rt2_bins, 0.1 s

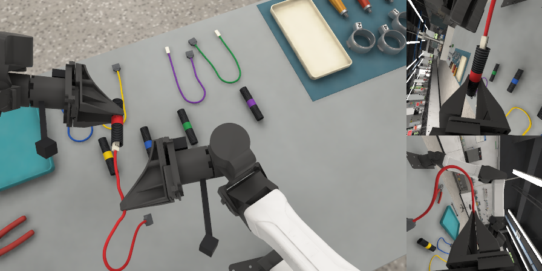R 235 -47 260, 1 100 0, 1 0 100, 3. L 411 -41 226, -9 -91 -41, -21 42 -88, 20. Camera 154 -147 760, 32 -8 -94, -22 -98 1

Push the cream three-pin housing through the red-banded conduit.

0 130 128 128 128 128 127 255 128 128 128 128 128 128 201
